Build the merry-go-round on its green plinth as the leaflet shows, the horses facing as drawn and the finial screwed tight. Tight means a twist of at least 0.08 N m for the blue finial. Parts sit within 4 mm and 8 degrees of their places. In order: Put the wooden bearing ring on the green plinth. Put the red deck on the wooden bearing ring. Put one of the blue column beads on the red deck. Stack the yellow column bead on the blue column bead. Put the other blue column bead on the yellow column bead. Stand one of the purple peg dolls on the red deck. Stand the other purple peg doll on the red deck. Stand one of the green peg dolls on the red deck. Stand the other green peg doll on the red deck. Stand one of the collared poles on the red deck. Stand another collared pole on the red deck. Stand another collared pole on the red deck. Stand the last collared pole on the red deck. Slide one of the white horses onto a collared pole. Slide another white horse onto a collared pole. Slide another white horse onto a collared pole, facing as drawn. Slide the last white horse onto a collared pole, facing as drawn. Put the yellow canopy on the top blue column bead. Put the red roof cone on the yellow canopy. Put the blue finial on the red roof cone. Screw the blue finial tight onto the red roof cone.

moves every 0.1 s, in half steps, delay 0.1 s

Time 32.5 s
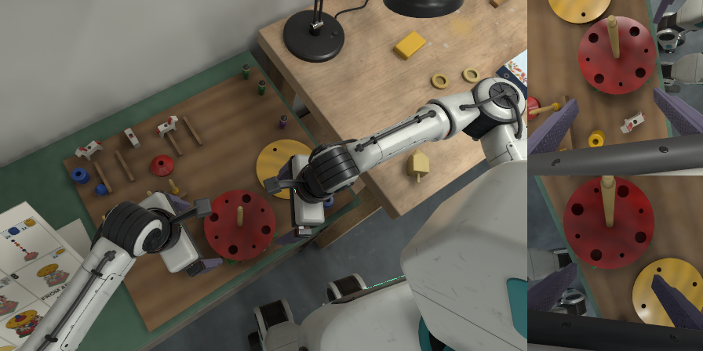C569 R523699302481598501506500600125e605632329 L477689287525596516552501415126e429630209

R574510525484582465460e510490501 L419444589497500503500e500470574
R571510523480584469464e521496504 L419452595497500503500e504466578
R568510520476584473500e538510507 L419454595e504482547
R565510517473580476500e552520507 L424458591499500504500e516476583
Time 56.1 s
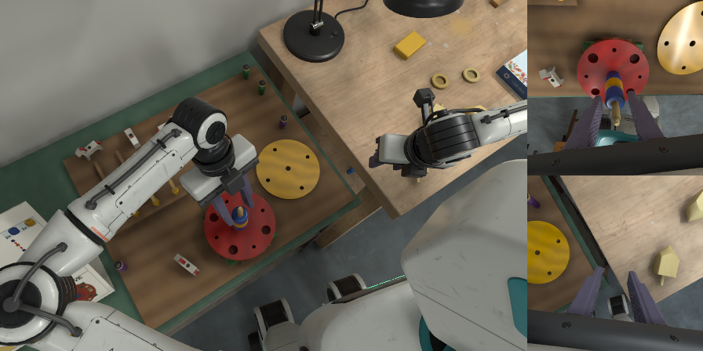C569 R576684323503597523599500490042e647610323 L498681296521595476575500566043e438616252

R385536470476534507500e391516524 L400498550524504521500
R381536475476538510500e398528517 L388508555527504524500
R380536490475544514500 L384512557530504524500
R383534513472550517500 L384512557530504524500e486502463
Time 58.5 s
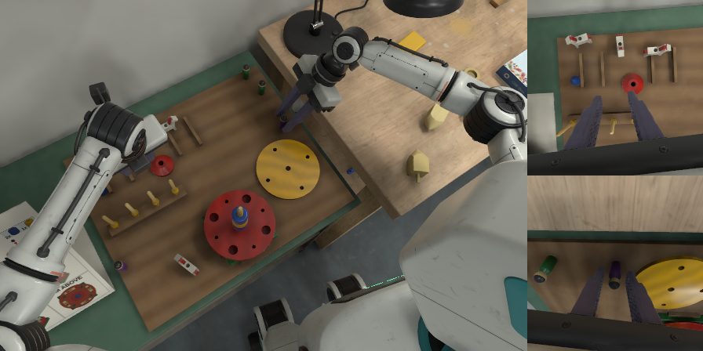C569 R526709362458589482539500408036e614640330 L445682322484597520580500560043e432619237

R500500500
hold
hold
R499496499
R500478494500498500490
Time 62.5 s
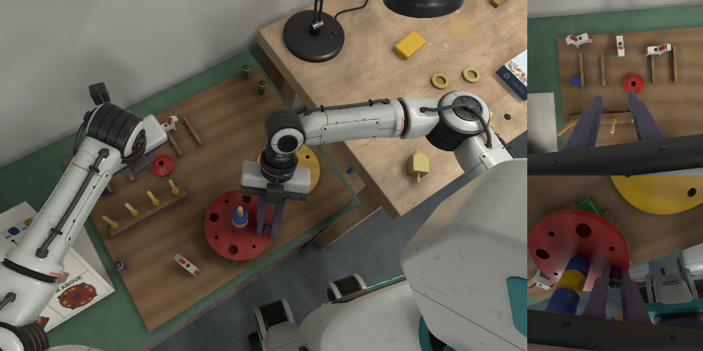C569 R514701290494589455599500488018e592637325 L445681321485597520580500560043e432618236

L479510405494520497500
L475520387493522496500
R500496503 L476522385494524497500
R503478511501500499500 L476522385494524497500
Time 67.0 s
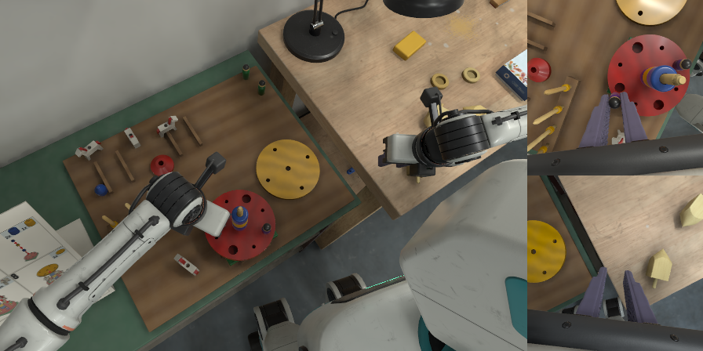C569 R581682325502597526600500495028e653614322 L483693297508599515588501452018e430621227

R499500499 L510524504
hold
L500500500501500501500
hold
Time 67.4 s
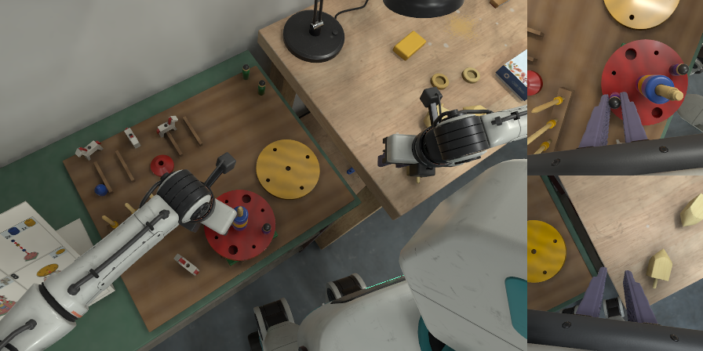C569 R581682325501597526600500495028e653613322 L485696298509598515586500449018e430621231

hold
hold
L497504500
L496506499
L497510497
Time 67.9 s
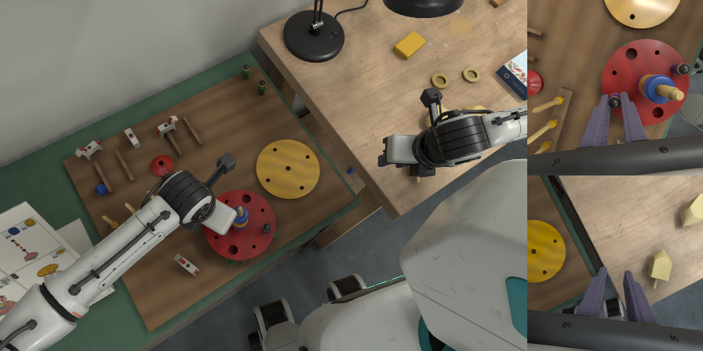C569 R581682325501597526600500495028e653613322 L484697298509598515586500449018e430621231

L499510499
L500510500
L500512500
L500512500
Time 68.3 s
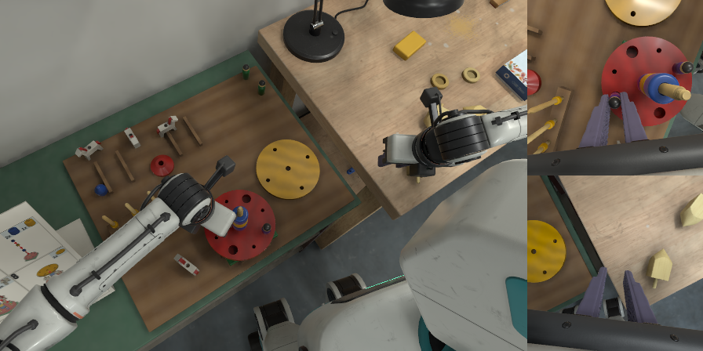C569 R581682325501597526600500495028e653613322 L484699298509598515586500449018e430622231

L500512500
L500512500
L500510500
L500506500
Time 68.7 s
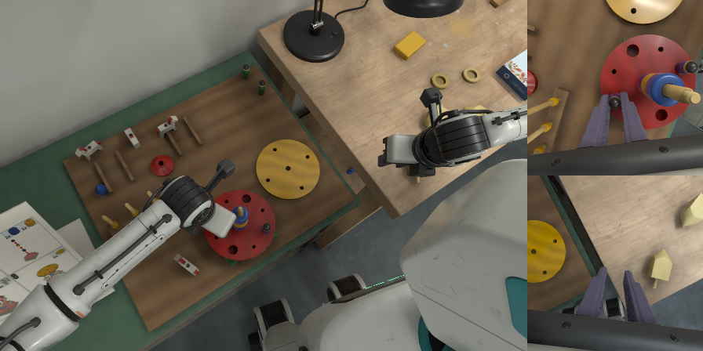C569 R581682325501597526600500495028e653613322 L484702298509598515586500449018e430623231

hold
hold
R484504516503498500507 L500500500500500500510
R465508535506494500500
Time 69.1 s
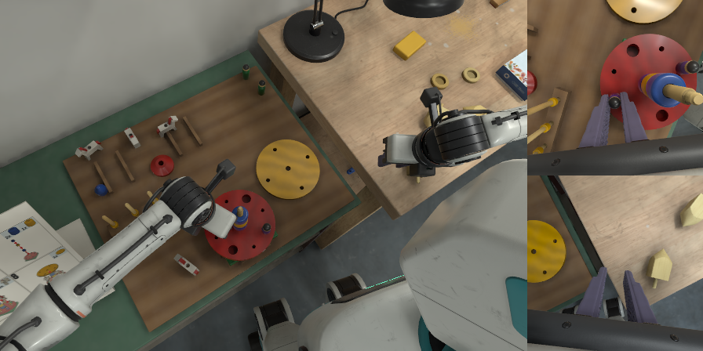C569 R580682325501596526600500495028e653613322 L484702298509598515586500449018e430623232

R439514558508492500500
R421518574511490500500e434502524
R412518582513486501500e428504521
R408518586514486503500e428510518 L500496500
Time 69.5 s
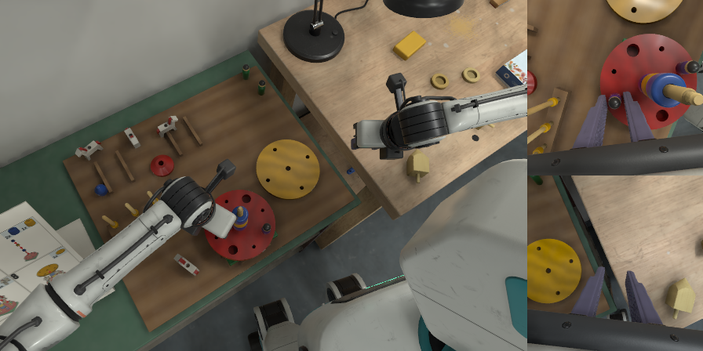C569 R566686339500595532600499502035e642614326 L484702298509598515586500449028e430623232

R410520588516486501500 L497474497
R408520586517486503500 L487448499
R408518586516486504500 L462422510501500499500
R408518586516486504500e429518503 L436414527503500497500
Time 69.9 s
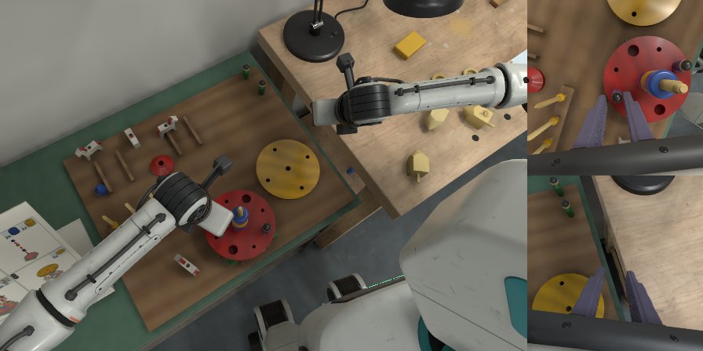C569 R546690358495591542599499512035e625618330 L482694298509598516586500449028e430622229

R407518588516486504500 L412438551504500496500
R405518586516486504500 L397472569506500497500
R408520586514486506500 L391492578506500497500e503494520
R414516581514486506500 L395496576506500497500
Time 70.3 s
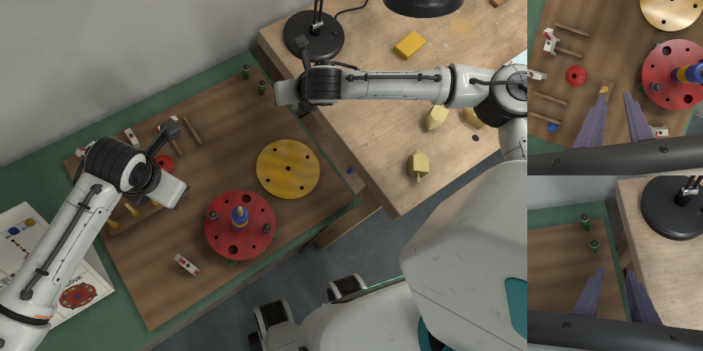C569 R526694376489586550598500522035e608623330 L462683310512597519586499449028e430621226

R432512562513488504500 L415498562506500500500
R453508544508492503500 L439502544504500501500
R476502524506496503500 L467502524
hold
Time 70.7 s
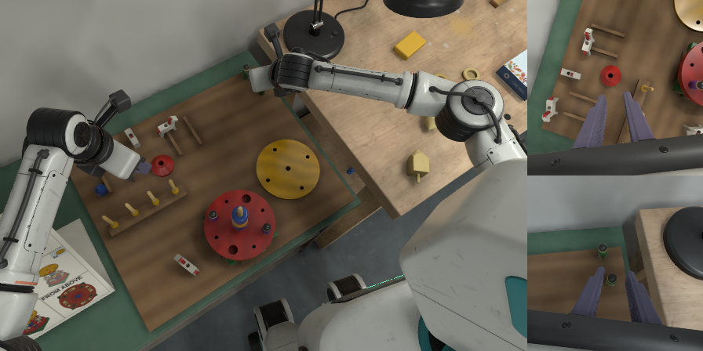C569 R513697389484583554596499529035e594630326 L446682322514597521586499448028e431620232

hold
hold
R500522500
R500542500
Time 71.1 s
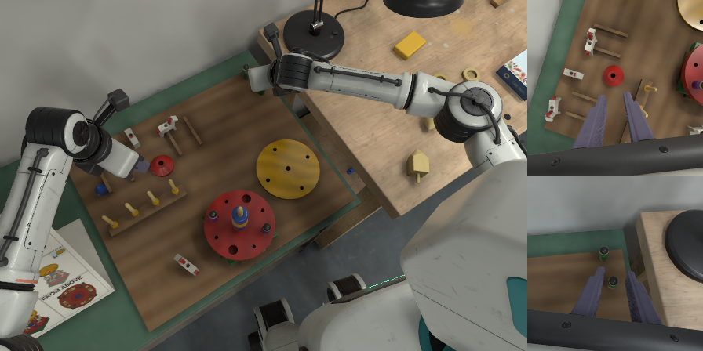C569 R513697389483582555596500529035e593630326 L445682322513597522586500449028e431620232

R500550500e494518497
R500546500
R500530500
R500512500500500500476
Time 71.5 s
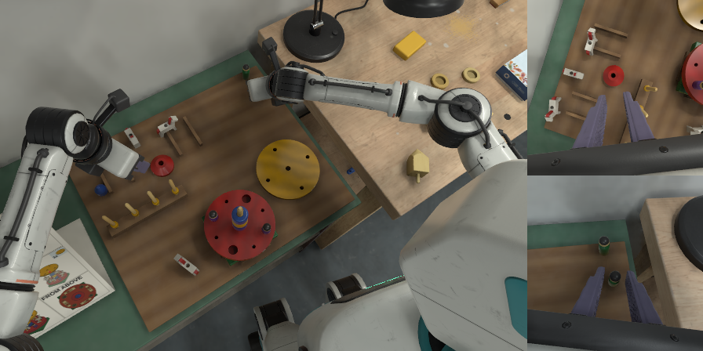C569 R513708389483582555596500529035e592635325 L445682322513597522586500449028e431621232

hold
hold
L500500500
hold
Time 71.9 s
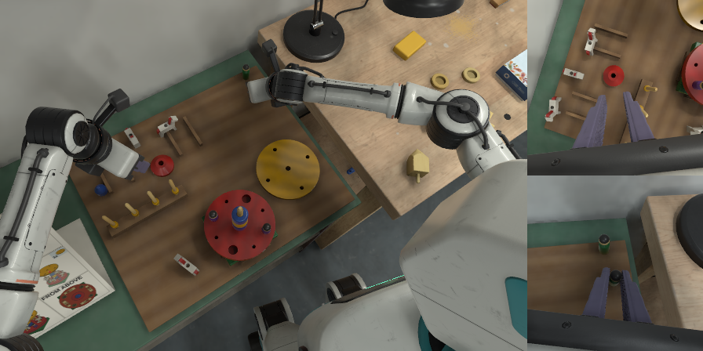C569 R513708389483582555596500529019e592636325 L445682322513597522586500449028e431621232

hold
R500500497500498500492
R497490483500492500500
R494478463500486500500
R489472426500472500500
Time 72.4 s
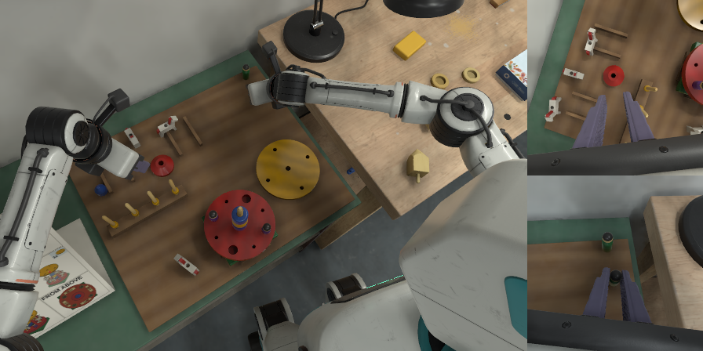C569 R512707386481582554594500533018e593635326 L445682322513597522586500449028e431621232

R482472391500458500500
R480472373497452500500e550468513
R482472368497450500500e538464507
R480472367499450499500
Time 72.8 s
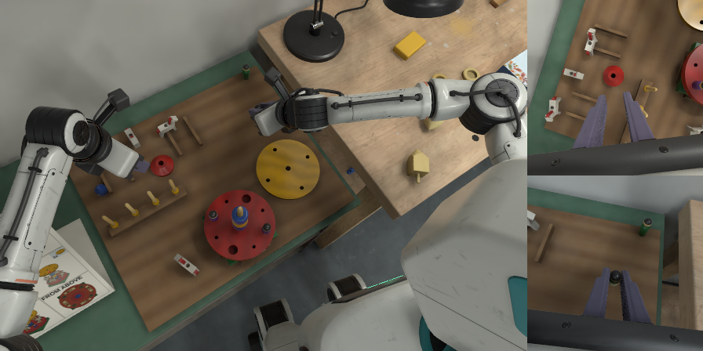C569 R508700362465581546579500561018e604629329 L445682322513597522586500449028e431620232

R482474366499448499500
R482470366499448499500
R483472364499450499500e504476499
R482474366499450499500e493474496
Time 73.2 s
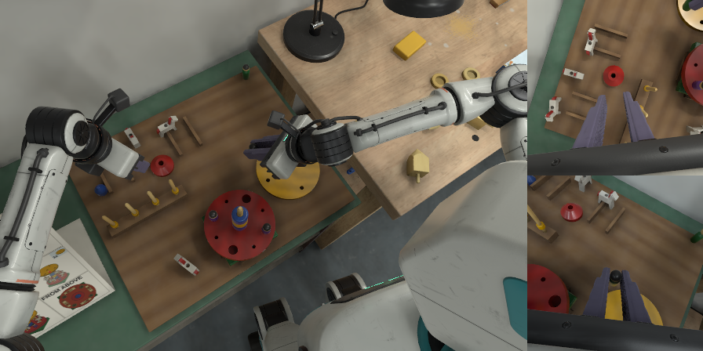C569 R505694333450582530551499586018e609624330 L445682322513597522586500449028e431621232

R483480376499452499500e492484497
R489506415497468500500e490502499
R493528456499482501500e489520500
R497526483e496516501
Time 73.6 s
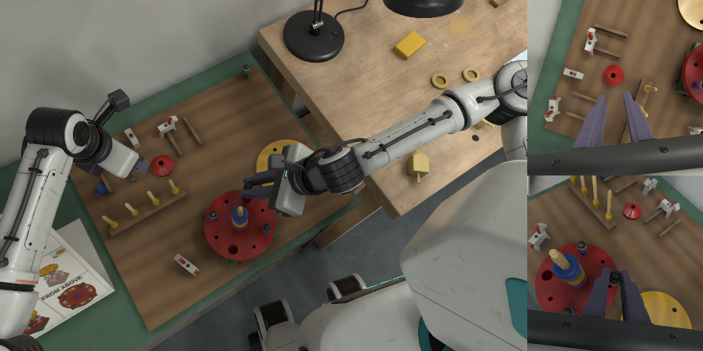C569 R502693311444582514524500597018e607620329 L445682322513597522586500449028e431621232

R500510494e497506500
hold
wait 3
R500502503
R499504504
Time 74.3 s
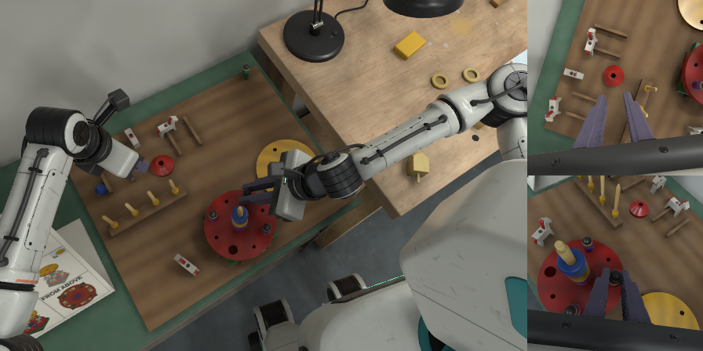C569 R502695309444582513522500597018e607623329 L445682322513597522586500449028e431621232

R500508503
R500510500
R500512500
R500512500
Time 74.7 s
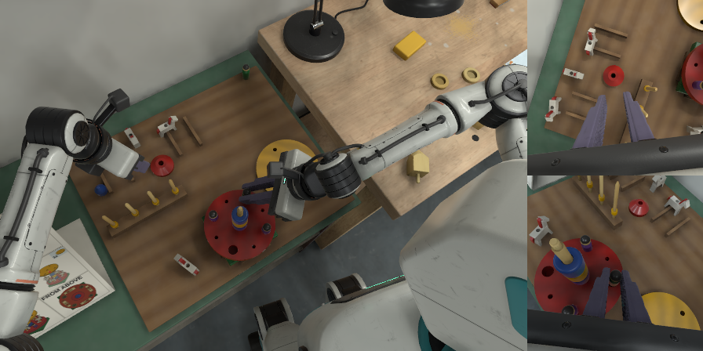C569 R502697310444582513522500597018e607624329 L445682322513597522586500449028e431621232

R500510500
R500510500
R500512500
R500512500
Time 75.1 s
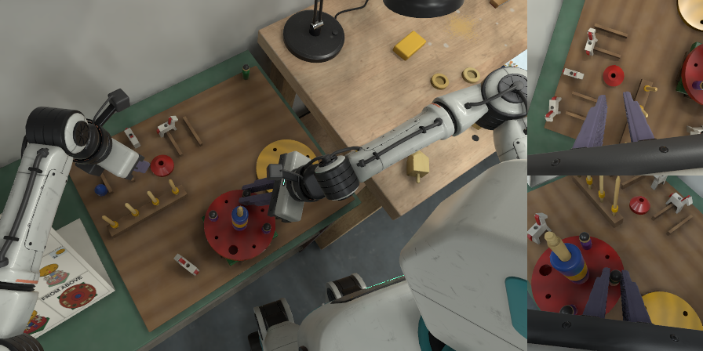C569 R502699310444582513522500597018e606625329 L445682322513597522586500449028e431621232

R500508500
R500504500
hold
hold
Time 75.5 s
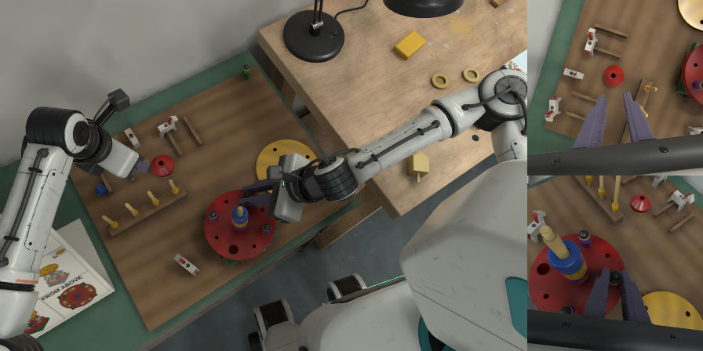C569 R502701310444582513522500597018e606626329 L445682322513597522586500449028e431621232

R500502500500500500510 L514504520503496497508
L533508544507492496500
L552514572511490494500e513492547
L566518592514486492500
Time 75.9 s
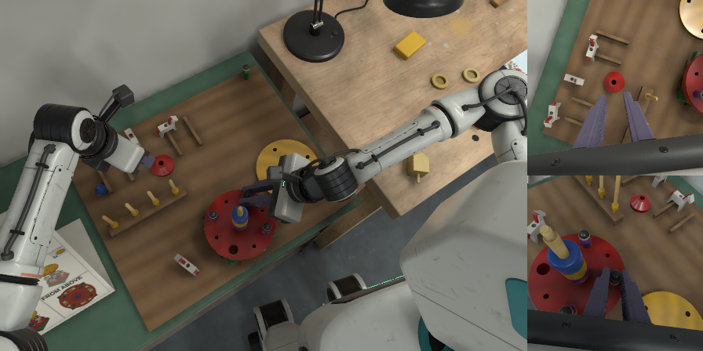C569 R502701310444582513522500597018e606627330 L449683327514596525587500451028e431621235

L574518602517484492500
R501496499 L576518605518484493500
R514480497 L576518605518484493500
R535464499500500497500 L578518606518484493500e541504575
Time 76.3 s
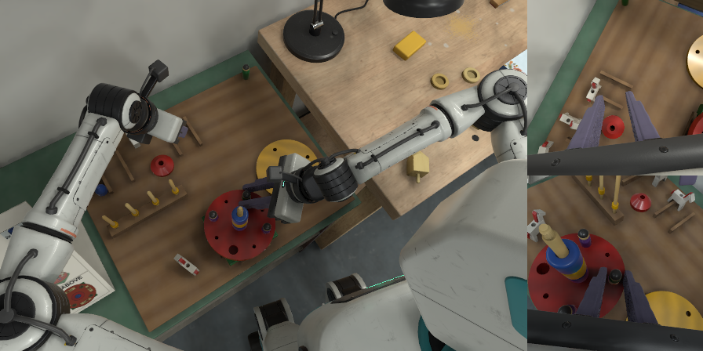C569 R502701310444582513522500597028e606627330 L464687348516592537592500461036e436621250

R571462508499500493500 L578518606520484494500
R602466517497500489500e588456500 L575518606520484494500
R619472523496500484500e602460494 L575518606518484496500
R626478527494500483500e610468486 L575518606520482497500
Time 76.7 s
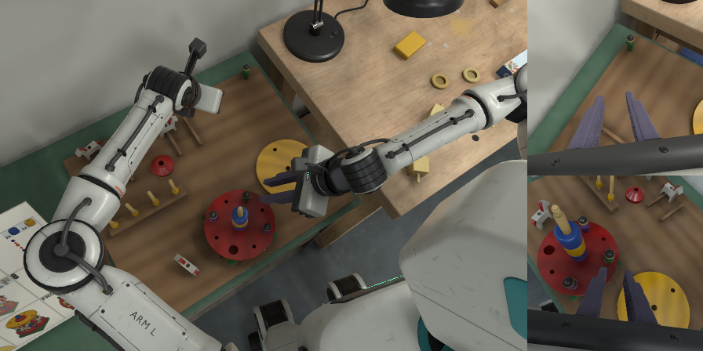C569 R516693311448584513522499597028e619619330 L481692371515585550596500472036e447623267

R629480527496500482500e613474477 L575518603520482497500
R629480527496500482500e610482469 L569516598520484497500
R629480527496500482500e610488460 L554512579516488499500
R629480527494500480500 L537508554510492499500
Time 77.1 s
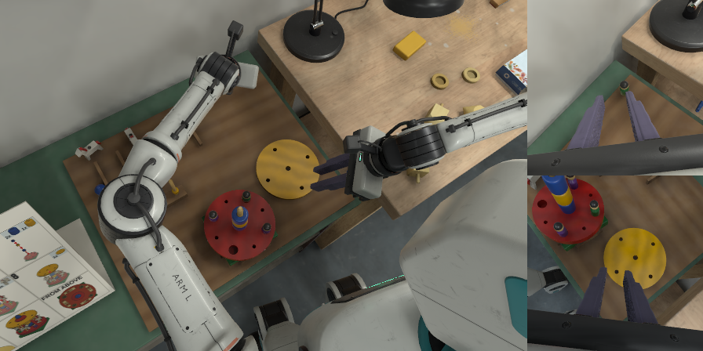C569 R544688317458590510523500597028e645614325 L497696394510578562599500484036e464627283

R629482527494500480500 L517504528507496499500
R622482525496498482500 L504500510
R596484520497498486500
R565490514497500489500
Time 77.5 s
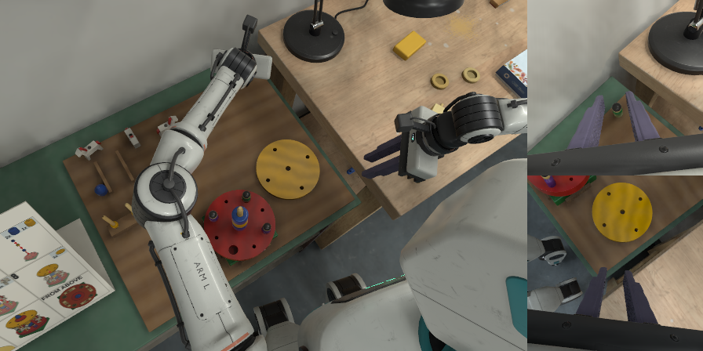C569 R572684323470595507522500598028e667615314 L502697401508574566599500488036e471630287

R534496508
hold
R501500501
R501500501
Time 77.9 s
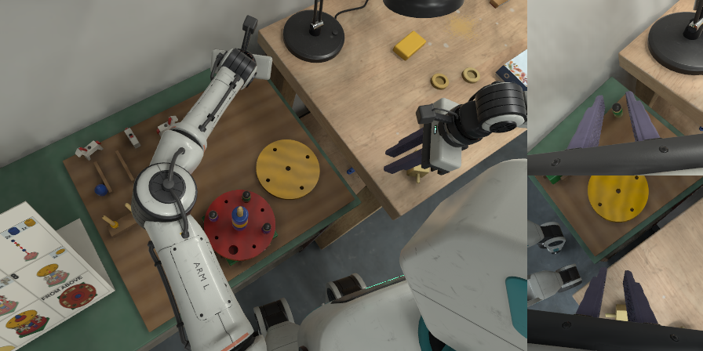C569 R581682324474596506522500598028e672616310 L502697401508574566599500488036e471630287

L500504500
L500522500
L500542497
L499550499
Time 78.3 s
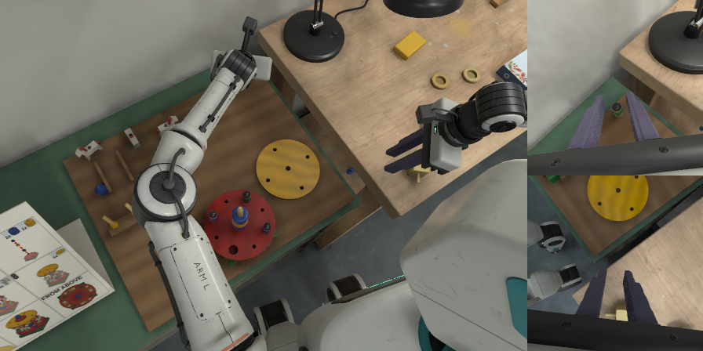C569 R581682325474596506522500598028e672616310 L502699401508574566599500488036e471631287

L499546501
L500530500
L500512500500500500476
hold
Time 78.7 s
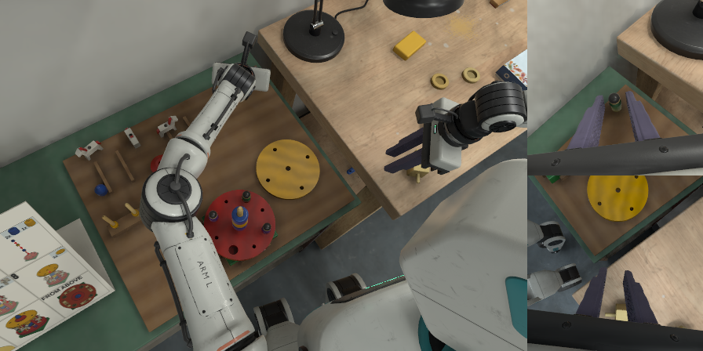C569 R581682325474597506522500598028e672616310 L502708401508574566599500488036e473637288

L500500500
hold
hold
hold
